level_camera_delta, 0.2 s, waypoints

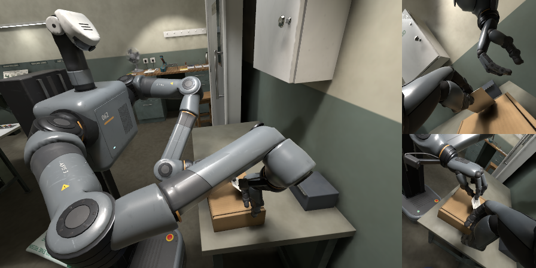R 108 438 361, -8 99 -14, -12 13 98, 20, tips 17 29 124, 25 65 125, 6 65 124, -14 65 121. L 65 438 484, 69 71 10, -70 70 -12, 0, tips 16 -42 122, 24 -53 124, 6 -54 121, -14 -43 57. Base. Camera 589, -4 47 88, 100 8 0

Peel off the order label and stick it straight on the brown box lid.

R495507547500499500501t500500500i500500500m500499500r500500500 L489518499500500500500t503480492i499513495m500509495r500500500 B500500500
